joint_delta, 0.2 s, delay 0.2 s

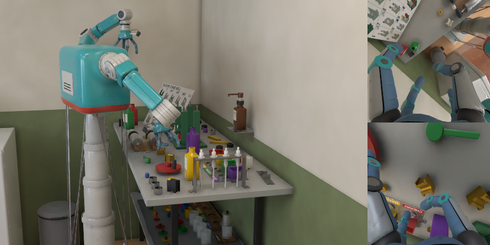R joints 23 53 -61 136 34 -103 29, 259 -277 60, 13 -21 -97, 69 72 -6, 126, tips 0 -97 107, -10 0 106, 0 96 108, -65 0 123. L joints 79 89 -36 119 -57 115 -38, 309 348 477, 0 0 -100, -12 -99 0, 26, tips 0 20 123, 65 0 123, 0 -20 123, -66 0 123. Torso joints 590. Base. Camera -707 -2252 646, 46 86 -21, 88 -47 0

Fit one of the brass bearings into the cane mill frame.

R476442497491419417643500t500497497i500500500m500501499r500500500 L500500500500500500500501i499500500m500500501r501500500 B500500500
